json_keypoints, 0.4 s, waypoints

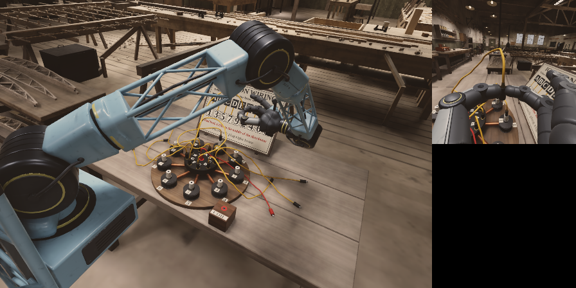R 775 -139 1152, 14 99 -1, 99 -14 1, 5, tips 0 -17 156, 30 94 176, 0 11 159, -30 94 176. Base. Camera -121 -454 1621, 75 35 -56, 46 -88 6
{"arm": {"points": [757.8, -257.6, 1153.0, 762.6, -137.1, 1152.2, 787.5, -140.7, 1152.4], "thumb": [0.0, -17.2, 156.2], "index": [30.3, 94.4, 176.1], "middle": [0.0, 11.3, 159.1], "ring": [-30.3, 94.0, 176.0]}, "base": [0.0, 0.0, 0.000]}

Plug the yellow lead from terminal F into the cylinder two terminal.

{"arm": {"points": [757.6, -258.6, 1042.0, 765.7, -138.5, 1041.6, 785.5, -141.5, 1041.8], "thumb": [0.0, -2.6, 148.4], "index": [30.3, 94.2, 176.2], "middle": [0.0, -13.1, 142.8], "ring": [-30.3, 94.0, 175.9]}, "base": [-0.1, 0.0, 0.000]}
